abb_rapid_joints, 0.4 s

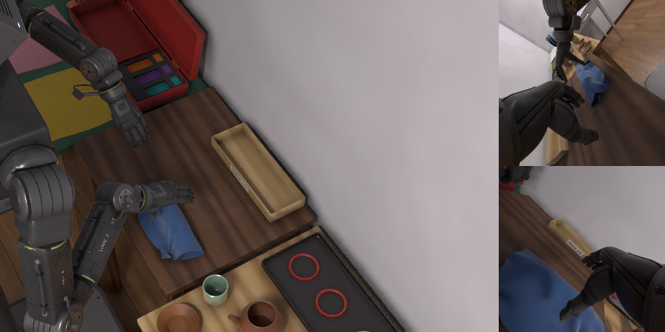R joints -16 19 -34 130 -26 -64 40, 375 -97 885, 26 0 -97, 97 4 26, 81, tips 13 -11 103, 18 89 104, 3 90 105, -11 90 102, -24 88 86. L joints 50 60 -80 125 70 -42 -33, 373 115 926, 18 -2 -98, -1 100 -2, 53, tips 13 -6 104, 18 -72 105, 4 -72 105, -10 -72 102, -24 -74 92. Torso joints 811. Base. Camera -61 -1050 2373, 35 51 -79, 85 -52 5
T_ROB_R: MoveAbsJ [-16.4,19.0,-33.7,129.8,-25.9,-63.9,40.0], vmax, fine, tool0;
T_ROB_R: g_MoveTo 80.6;
T_ROB_R: Set_thumb [12.6,-10.7,103.2];
T_ROB_R: Set_index [17.9,89.2,104.2];
T_ROB_R: Set_middle [3.2,89.9,105.1];
T_ROB_R: Set_ring [-10.7,90.2,102.2];
T_ROB_R: Set_little [-23.7,87.8,85.8];
T_ROB_L: MoveAbsJ [50.2,60.4,-80.2,124.9,69.9,-42.1,-32.7], vmax, fine, tool0;
T_ROB_L: g_MoveTo 53.2;
T_ROB_L: Set_thumb [12.8,-6.2,104.5];
T_ROB_L: Set_index [17.6,-72.0,105.2];
T_ROB_L: Set_middle [3.7,-72.0,104.9];
T_ROB_L: Set_ring [-10.4,-72.5,101.8];
T_ROB_L: Set_little [-23.5,-73.8,92.1];
Set_torso [810.7];
Set_base [0.0,0.0,0.0];

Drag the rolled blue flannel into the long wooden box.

T_ROB_R: MoveAbsJ [-16.4,17.5,-33.7,129.5,-27.5,-64.9,40.6], vmax, fine, tool0;
T_ROB_R: Set_thumb [12.5,-10.3,103.6];
T_ROB_R: Set_index [18.1,88.9,103.6];
T_ROB_R: Set_middle [3.2,90.0,105.1];
T_ROB_R: Set_ring [-10.2,89.7,101.6];
T_ROB_R: Set_little [-23.7,88.2,85.2];
T_ROB_L: MoveAbsJ [50.5,60.9,-80.0,124.7,71.2,-42.2,-33.6], vmax, fine, tool0;
T_ROB_L: g_MoveTo 52.8;
T_ROB_L: Set_thumb [12.2,-6.7,104.6];
T_ROB_L: Set_index [17.6,-71.8,105.0];
T_ROB_L: Set_ring [-10.3,-72.5,101.8];
T_ROB_L: Set_little [-23.4,-73.3,92.1];
Set_base [-0.1,0.0,0.0];
